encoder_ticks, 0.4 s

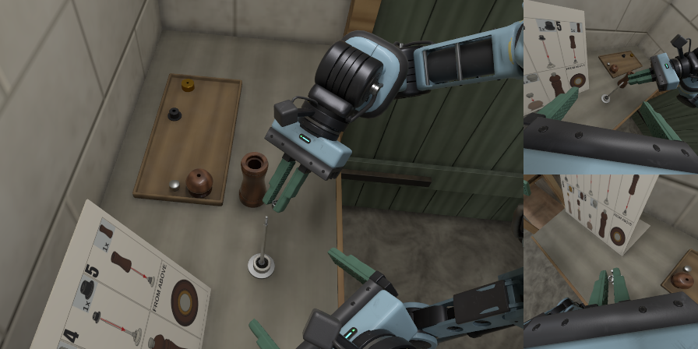R joints 54 33 -35 129 -128 86 6, 447 -93 204, 38 53 -76, 81 -59 0, 11. L joints 47 27 -22 141 -127 86 23, 413 81 280, 47 -68 -56, -68 -68 25, 110. Torso joints 450. Base. Camera 462 279 766, 2 -60 -80, -99 -9 5
2658,2423,1651,3518,594,3022,2121,11,2580,2359,1800,3656,602,3026,2315,110,450,0,0,2048

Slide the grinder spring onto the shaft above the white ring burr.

2675,2396,1632,3488,578,3021,2120,8,2580,2359,1800,3656,602,3026,2316,110,450,0,0,2048
